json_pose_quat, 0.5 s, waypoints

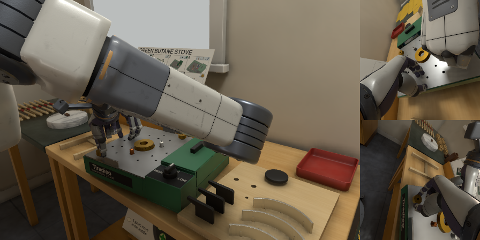R 381 -21 861, 0 0 -100, 60 80 0, 10, tips 14 28 124, 15 63 125, 7 44 69, -10 40 61, -21 40 55. L 502 -22 861, 1 1 -100, -4 100 1, 25, tips 15 -25 125, 24 -64 125, 6 -66 125, -10 -40 66, -22 -39 60. Base. Camera -119 -509 1186, 85 40 -34, 41 -91 -3
{"right": {"position": [0.381, -0.021, 0.861], "rotation": [0.001, 0.316, 0.949, 0.001], "gripper": 0.010, "thumb": [0.014, 0.028, 0.124], "index": [0.015, 0.063, 0.125], "middle": [0.007, 0.044, 0.069], "ring": [-0.010, 0.040, 0.061], "little": [-0.021, 0.040, 0.055]}, "left": {"position": [0.502, -0.022, 0.861], "rotation": [0.004, -0.022, 1.000, 0.006], "gripper": 0.025, "thumb": [0.015, -0.025, 0.125], "index": [0.024, -0.064, 0.125], "middle": [0.006, -0.066, 0.125], "ring": [-0.010, -0.040, 0.066], "little": [-0.022, -0.039, 0.060]}, "base": [0.000, 0.000, 0.000]}

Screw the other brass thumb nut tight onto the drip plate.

{"right": {"position": [0.383, -0.021, 0.860], "rotation": [0.001, 0.370, 0.929, 0.001], "gripper": 0.000, "thumb": [0.020, 0.064, 0.109], "index": [0.021, 0.030, 0.109], "middle": [0.007, 0.044, 0.064], "ring": [-0.010, 0.041, 0.057], "little": [-0.021, 0.041, 0.051]}, "left": {"position": [0.501, -0.023, 0.849], "rotation": [0.001, -0.021, 1.000, 0.001], "gripper": 0.010, "thumb": [0.016, -0.036, 0.123], "index": [0.024, -0.068, 0.126], "middle": [0.006, -0.067, 0.125], "little": [-0.021, -0.039, 0.060]}}
